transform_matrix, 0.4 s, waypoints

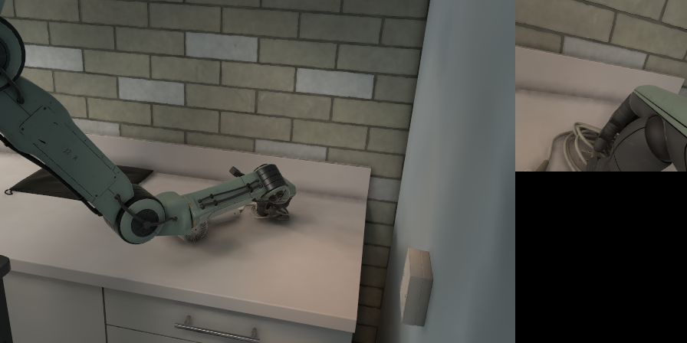R 723 -324 29, 36 31 -88, 90 -38 23, 1, tips 20 41 148, 22 70 149, 8 53 80, -13 50 72. Camera -589 -576 671, 91 19 -37, 23 -97 4
matrix: 0.260 0.897 0.358 0.723 0.872 -0.377 0.311 -0.324 0.414 0.232 -0.880 0.029; gripper: 0.001; thumb: 0.020 0.041 0.148; index: 0.022 0.070 0.149; middle: 0.008 0.053 0.080; ring: -0.013 0.050 0.072

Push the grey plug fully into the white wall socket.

matrix: 0.305 0.934 0.187 0.730 0.856 -0.355 0.376 -0.324 0.417 0.046 -0.908 0.022; gripper: 0.015; thumb: 0.019 0.032 0.148; index: 0.020 0.080 0.150; middle: 0.008 0.053 0.087; ring: -0.013 0.048 0.080
